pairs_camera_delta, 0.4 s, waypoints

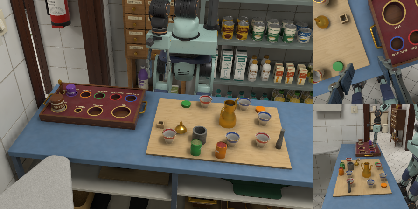R 5 -136 1454, -3 87 50, -98 -13 17, 60. Base. Camera 904, 0 -82 -58

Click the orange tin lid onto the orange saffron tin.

position x=+150 y=+13 z=-17 rotation rx=-2.0 ry=-13.6 rz=-9.8
